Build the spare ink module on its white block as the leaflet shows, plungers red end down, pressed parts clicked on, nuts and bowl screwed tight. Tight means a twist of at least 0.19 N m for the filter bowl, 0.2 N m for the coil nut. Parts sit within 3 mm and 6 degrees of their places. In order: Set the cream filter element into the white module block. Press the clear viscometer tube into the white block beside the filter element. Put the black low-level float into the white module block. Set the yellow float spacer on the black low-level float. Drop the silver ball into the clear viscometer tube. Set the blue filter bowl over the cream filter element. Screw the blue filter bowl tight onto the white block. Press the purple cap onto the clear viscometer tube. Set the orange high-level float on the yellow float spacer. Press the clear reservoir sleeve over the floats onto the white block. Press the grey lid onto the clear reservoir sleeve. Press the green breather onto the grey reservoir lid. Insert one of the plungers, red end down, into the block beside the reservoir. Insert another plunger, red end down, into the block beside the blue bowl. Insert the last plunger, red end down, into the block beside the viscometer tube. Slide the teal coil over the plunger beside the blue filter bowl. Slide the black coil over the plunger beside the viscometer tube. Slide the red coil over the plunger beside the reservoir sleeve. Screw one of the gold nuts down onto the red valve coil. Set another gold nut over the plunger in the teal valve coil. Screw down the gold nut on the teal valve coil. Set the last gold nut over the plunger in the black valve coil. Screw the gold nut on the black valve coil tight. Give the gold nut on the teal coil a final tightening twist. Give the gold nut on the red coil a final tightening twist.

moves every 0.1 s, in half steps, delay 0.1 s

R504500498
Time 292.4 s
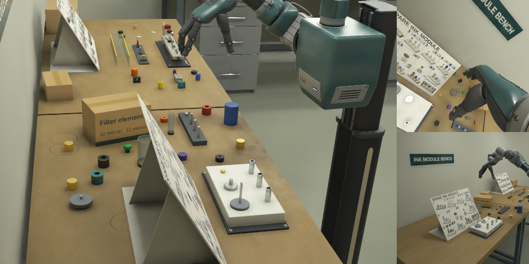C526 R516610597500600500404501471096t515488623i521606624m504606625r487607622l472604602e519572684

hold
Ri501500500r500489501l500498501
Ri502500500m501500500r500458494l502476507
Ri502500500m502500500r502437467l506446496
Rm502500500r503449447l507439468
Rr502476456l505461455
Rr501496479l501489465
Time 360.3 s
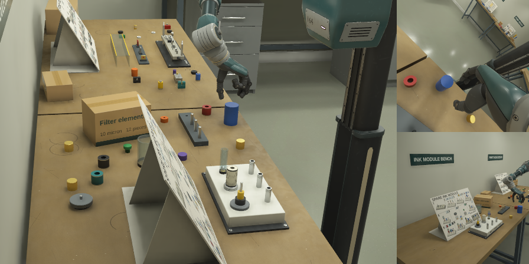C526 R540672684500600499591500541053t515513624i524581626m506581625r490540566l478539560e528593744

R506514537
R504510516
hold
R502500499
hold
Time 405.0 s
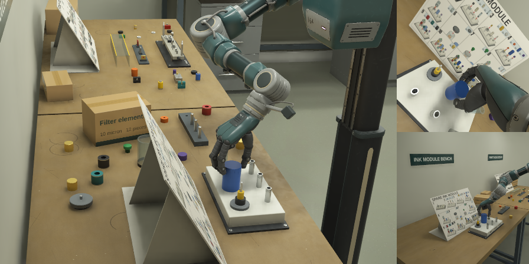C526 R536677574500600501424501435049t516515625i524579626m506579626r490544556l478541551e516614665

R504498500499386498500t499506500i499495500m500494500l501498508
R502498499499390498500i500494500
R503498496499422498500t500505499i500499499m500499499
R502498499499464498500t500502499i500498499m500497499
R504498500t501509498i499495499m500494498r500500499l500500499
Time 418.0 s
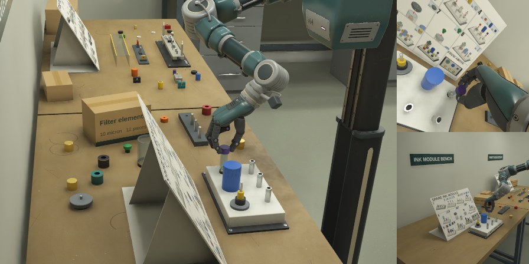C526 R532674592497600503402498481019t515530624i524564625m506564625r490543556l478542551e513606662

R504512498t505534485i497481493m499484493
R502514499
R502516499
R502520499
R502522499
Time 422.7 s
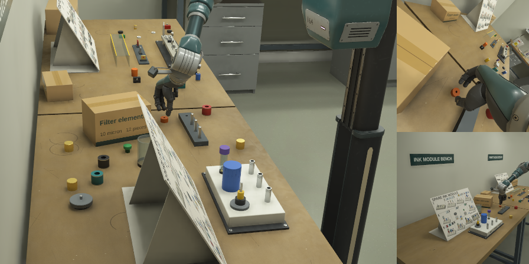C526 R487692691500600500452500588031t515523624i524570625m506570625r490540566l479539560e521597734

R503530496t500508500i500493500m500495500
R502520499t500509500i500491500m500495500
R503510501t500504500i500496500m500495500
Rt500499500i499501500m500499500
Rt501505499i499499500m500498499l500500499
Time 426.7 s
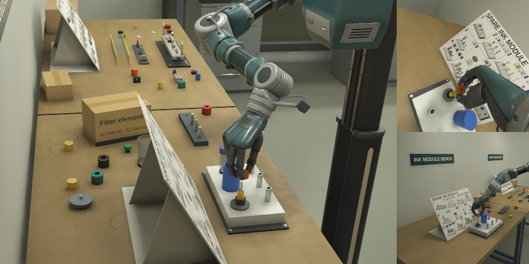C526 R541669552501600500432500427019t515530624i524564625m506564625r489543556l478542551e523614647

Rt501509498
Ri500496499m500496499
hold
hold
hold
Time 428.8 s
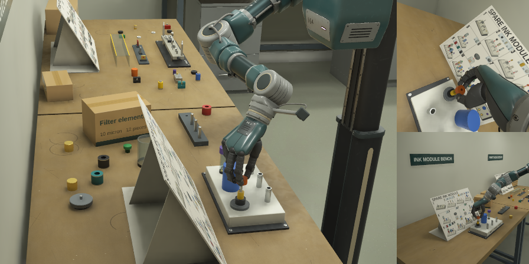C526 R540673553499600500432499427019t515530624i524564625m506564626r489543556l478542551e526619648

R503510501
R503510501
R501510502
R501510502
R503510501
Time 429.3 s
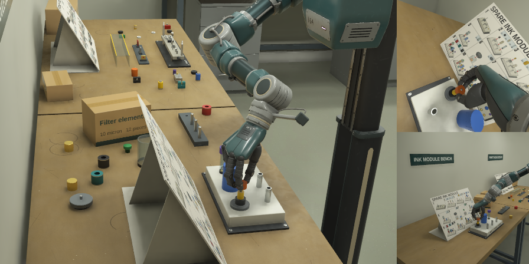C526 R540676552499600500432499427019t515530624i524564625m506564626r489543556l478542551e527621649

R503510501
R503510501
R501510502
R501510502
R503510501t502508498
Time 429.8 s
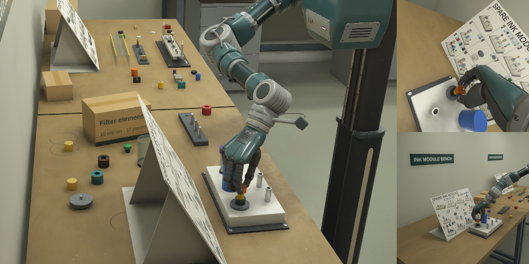C526 R540679552499600500432499427019t515530624i524564625m506564626r489543556l478542551e527622649

R503500501t502510497i499494498m500494498
Rt502511497
hold
hold
hold
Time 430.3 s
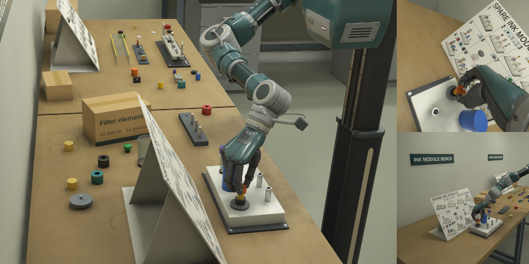C526 R540679552499600500432499427018t515530624i524564625m507564625r489543556l478542551e527622649

hold
R503498501t501509497i499495498m499496498
Rt500503499i500498499m500498499
Rt500499500i500501500m500501500
Rt500499500
R503496501t500498500i500502500m500502500
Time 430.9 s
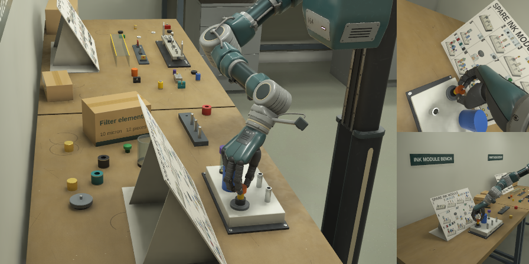C526 R540679553499600500432499427021t515529624i524565625m506565625r489543556l478542551e527622649

R501492502t500499500i500501500m501500500
R499482503t500497500i500503500m500503500
R498472508t500492500i500508500m500508500r500499504l501498502
R490458524t500486500i499513500m500513499l500499503
R477448546t500483500i499517500m500516500r500498507l501498505
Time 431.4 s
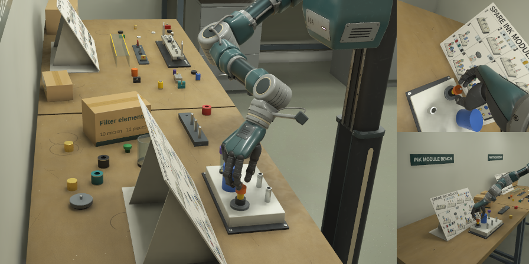C526 R539673554499600500432499427038t515521624i524574625m507574625r490542559l478541553e525619650

R462450577t500487500m500512500l500499503e454480572
R449458600i500506500r500501503l500500502e450482599
R440466613r500500502l500500502e453478616
R434472614502500499500r500500502e459474624
R427476609r500499503e469468625
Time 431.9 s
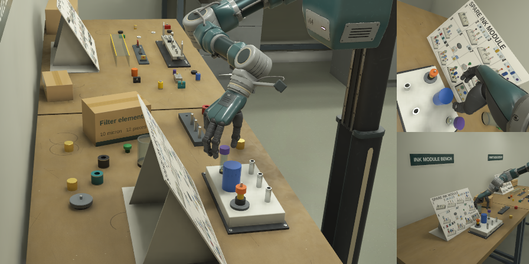C526 R526663579499600500432499427062t515508624i524585625m507586625r490541564l478540557e513614676

R417478600r500500501l501500501e479464622
R406478593r500499501l501500501e488460617
R401478586
R395480579
R391486571499500498500l500499501
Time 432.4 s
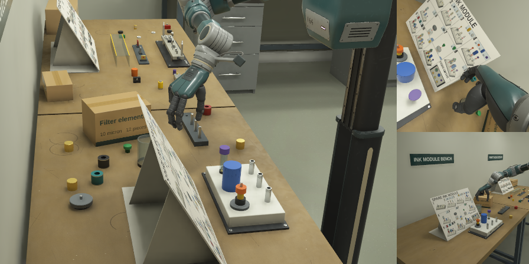C526 R504658601499600500432500427062t515508624i524585625m507586625r490540566l479540559e510606700

R392508566
R403532560
R432556543
R461566525
R485558510
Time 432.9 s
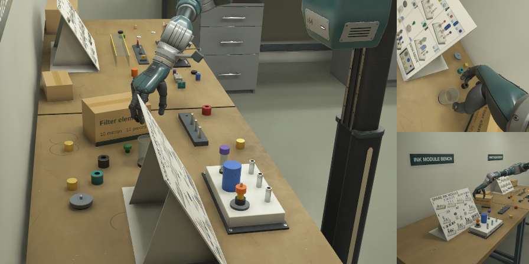C526 R479667617501600500432500427062t515508624i524585625m507586625r490540566l478539559e513602715

R496540502
R504520498
hold
hold
hold
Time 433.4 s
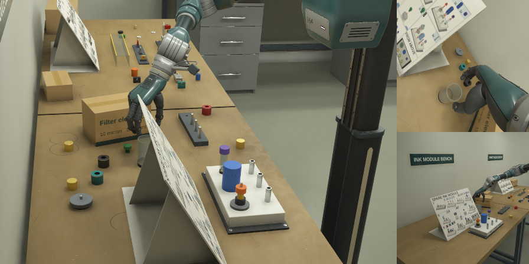C526 R479672617500600500432500427062t515508624i524585625m507586625r490540566l478539559e514605714

hold
hold
hold
R503498496
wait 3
R504508498
R504518498
R505532497
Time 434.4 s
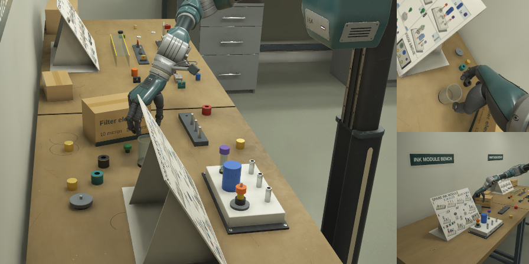C526 R479673617500600500432500427062t515508624i524585625m507586625r490540566l478539559e514606714

R504538495
R503538496
R504530498t500504500i500497500m500497500
R502522499t500506500i500494500m500495500
R504514498
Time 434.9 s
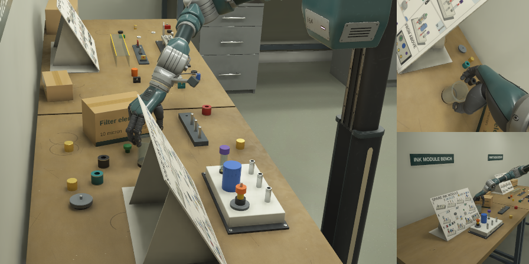C526 R479681616500600500432500427061t515509624i524585625m507585625r490540566l478539559e515609712

R502506499t500505500i500495500m500495500
Rt500499500i500499500m500498500
Rt501506500i500497500m500497499r500500499l501500499
Rt501513499i499494500m499495499r500500497l501501497
Rt501518497i499492499m499493498
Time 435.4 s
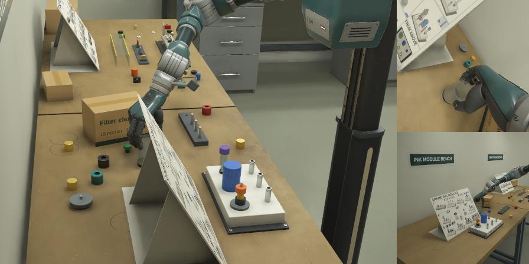C526 R479683616500600500432500427051t515513624i524579625m507580625r490540566l479539559e515610712

R504500498t501517498i499492499r500500497l501500497
R504498498t501517497i499490498m500491498r500500497l501500498
R504484498i499489499l500500498
R504464498i499490499r500500497l500500498
R508436494l500500498
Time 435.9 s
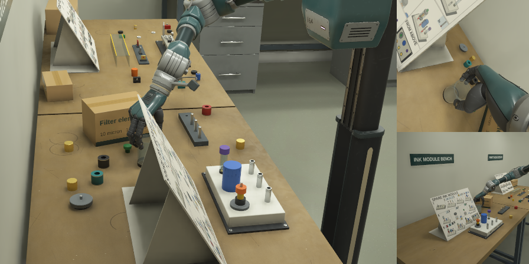C526 R479682616500600500432500427049t515515624i524579625m506579625r490540561l479540555e515610712

R519416488r500501497l500501498
R541398474502496499500
R564396459502492499500
R592412442500488500500t500518498r500501498l500501498
R609438433500486500500
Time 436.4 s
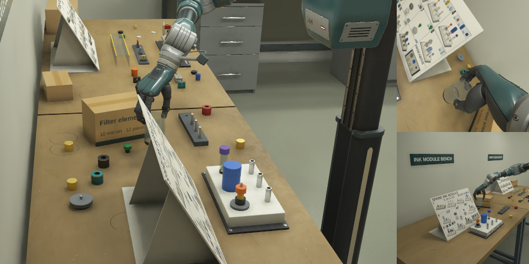C526 R486661612500600500434500425049t515515624i524579625m506579625r490540558l478541553e512601712

R619460421500484500500
R617470413500484500500t501518497r500502499
R610474405500484500500
R602474398500484500500
R591474390499484498500
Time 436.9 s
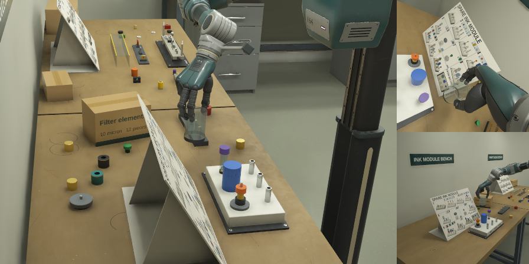C526 R514650591500600500444500417049t514515624i524579625m506579625r490542556l478541551e508601693

R582476386499484498500
R568482389500486500500
R558490397500488500500e527502393
R548508411500492500500
R539524429497494499500
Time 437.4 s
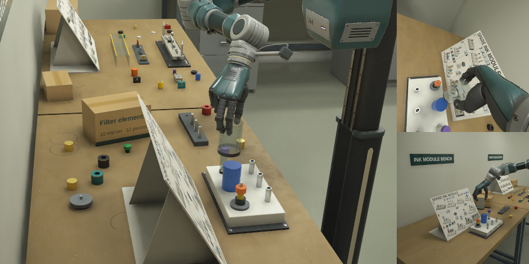C526 R534645564501600500455500411049t514515624i524579625m506579625r490543556l478541551e511600662

R528538454
R515542474
R506536490500500500500
R504526498
R503512501
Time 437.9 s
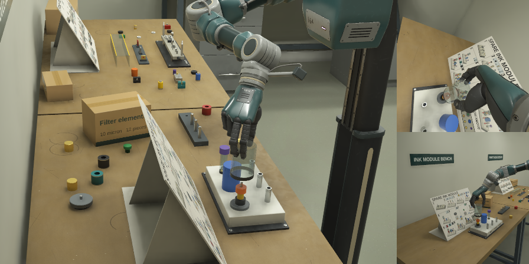C526 R540653552501600500458500409049t514515624i524579625m506579625r490543556l478541551e516604652

R503504501
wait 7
R501500502
hold
hold
Rm501492499
hold
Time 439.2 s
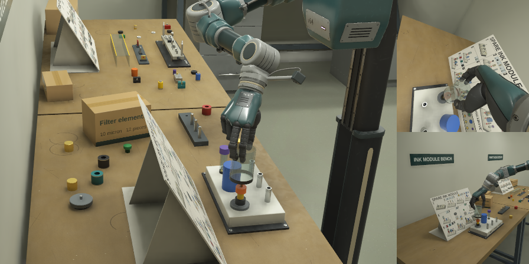C526 R540655552501600500458500409049t514515624i524579625m506579625r490543556l478541551e517605652

R503502501
R504510503
R504522503
R504538503
R503550501
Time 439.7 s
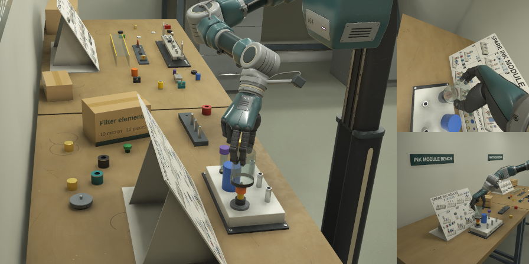C526 R540658552501600500458500409049t514515624i524579625m507579625r490543556l478541551e517606652

R503552501e514534504
R503544501e517542507
R503532501e517540507
R500522500e514530506
R500512500e509518504
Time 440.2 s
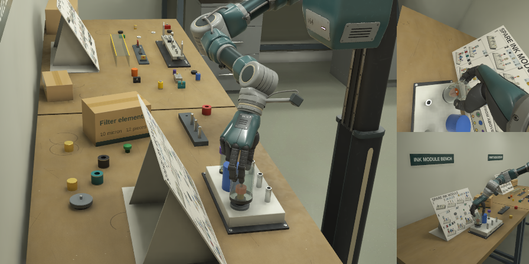C526 R540669552501600500458500409049t514515624i524579625m507579625r490543556l478541551e520615653

hold
R503500501
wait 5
R503500501
R503504501
R503508501
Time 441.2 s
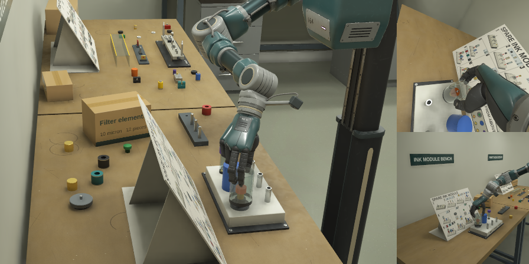C526 R540670552501600499458500409049t514515624i524579625m507579625r490543556l478541551e522617654

R500510500
R502510499
R503508501
R503508501
R501508502t502518497
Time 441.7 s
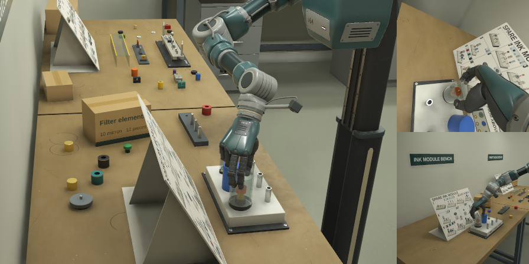C526 R540673552501600500458500409049t514515624i524579625m507579625r490543556l478541551e522618654

R501510502
R501510502
R503498501
hold
hold
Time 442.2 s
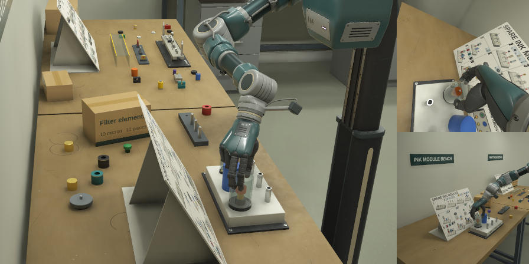C526 R540674552501600499458500409049t515515624i524579625m507579625r490543556l478541551e522618654

hold
hold
hold
R501504502t503522496i498488498m500490498
R501506502t504534491i498481497m499484496l500500501
R501510502t504538489i498479496m499482495
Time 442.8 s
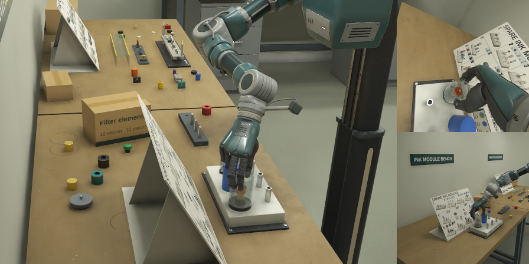C526 R540674552501600499458500409049t515515624i524579625m507579625r490543556l478541551e522618654

R501512502t504539488i498478495m499481495
R501516502m500481495l501500500
R501518502
R501522502
R501524502
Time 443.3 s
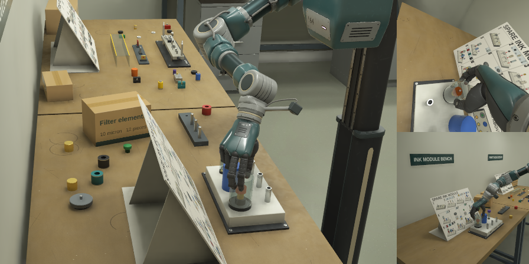C526 R540674552501600499458499409047t515516624i524578625m506578625r490543556l478541551e523619654

hold
hold
R501514502t501520496i499489499m500490498
R501506502t500500501i500500501m500499500
R503504501t500499500i500501500m500501500
R504502503t500499500i500501500m500502500
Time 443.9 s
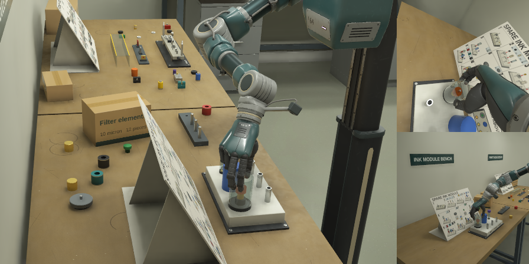C526 R540674552501600499458500409050t515514625i525579626m506579625r490543556l478541551e522618654

R504500503t500499499i500502499m500502500
R501496502t500498500i500502500m500502500
R503488501t500493500i499507500m500507500r500500503l500499501
R503478501t500495500m500507500r500499504l500498505
R503466501i499503500m500503500r500496505
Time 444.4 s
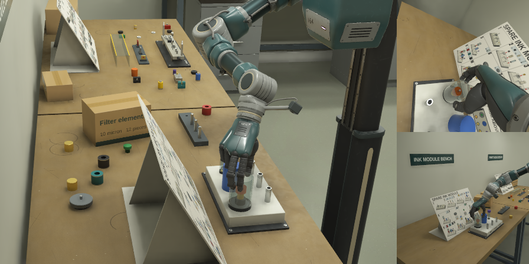C526 R540673552501600499458500409061t515509624i524585625m506585625r490543557l478541552e522618654

R502458499i500499500m500499500r500498505l500499503
R502458499t500501500r500500504l500500502
R503462501r500501503
R503472501r500500502l501500502
R500482500r500500502
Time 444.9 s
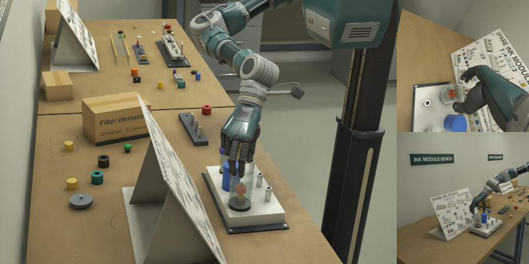C526 R540663552501600499458500409062t515508624i524585625m506586625r490541564l478539557e519613653

R503492501r500500502l500500502
R503496501l500500502
hold
hold
B500500501
B501500507
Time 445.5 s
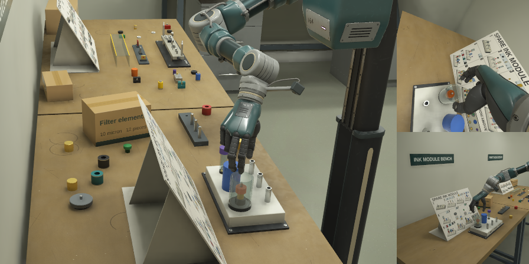C526 R540662552501600500458500409062t515508624i524585625m506586625r490541566l479539560e519612653

B502499519
B504498534
B506498547
B508498558
B509497567
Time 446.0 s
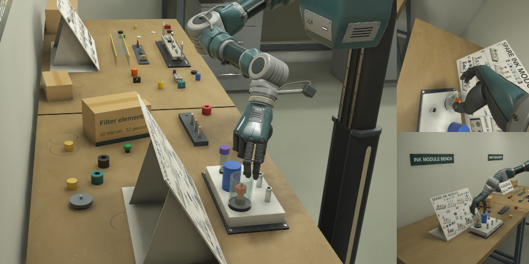C526 R549662545501600500468500405062t515508624i524585625m506586625r490541566l479539560e518612645

B509497574
B509497578
B510497579
B510497577
B509497573
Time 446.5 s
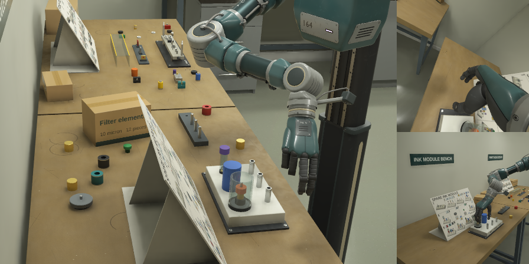C526 R575662531501600500494500400062t515508624i524585625m506586625r490541566l479539560e518612620

B508497567
B507497558
B506498546
B504499533
B502499520
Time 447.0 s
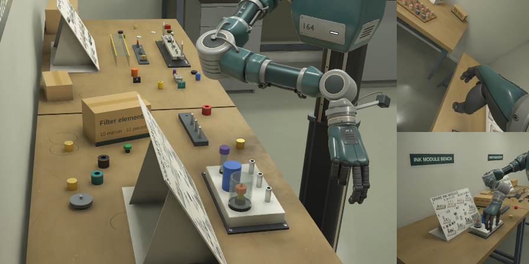C526 R597662525501600500515500401062t515508624i524585625m506586625r490541566l479539560e523612598

hold
hold
hold
hold
hold
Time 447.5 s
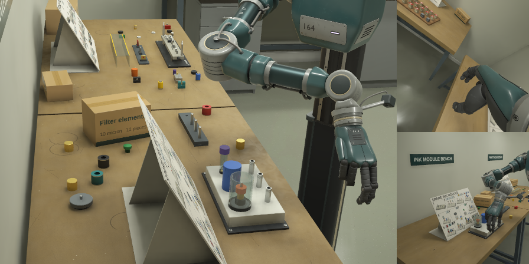C526 R599662525501600500517500402062t515508624i524585625m506586625r490541566l479539560e524612595

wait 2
R501502502
R501512502e500514500
R501530502e500530500
R501546502e500544500
R501554502e501548502
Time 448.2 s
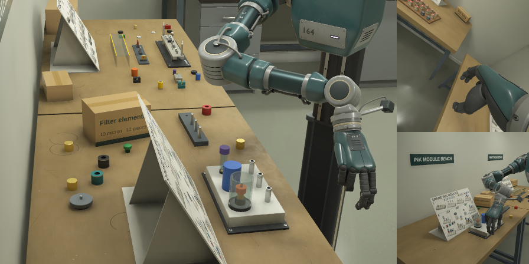C526 R599666525501600500517500402062t515508624i524585625m506586625r490541566l479539560e524615595

R503550501e501546502
R503544501e500542500
R503540501e500542500
R501540502e500542500
R501532502e497538499
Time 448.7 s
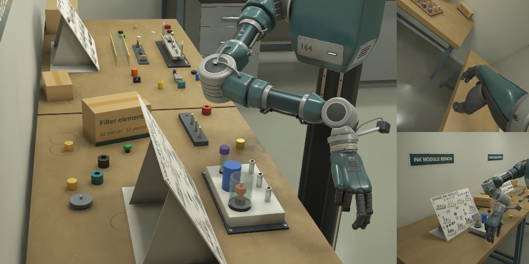C526 R599678525501600500517500402062t515508624i524585625m506586625r490541566l479539560e525626596

R501518502e497526499
hold
hold
hold
hold
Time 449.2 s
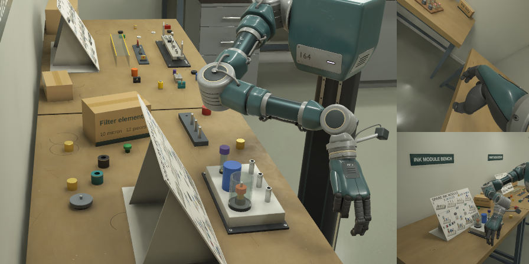C526 R599682525501600500517500402062t515508624i524585625m506586625r490541566l479539560e524632595

R501486502t500499500i500501500m500501500
R501466502
R497440504
R492420506500504500500
R479400516500518500500e475430486
R466390525500536500500e469402485
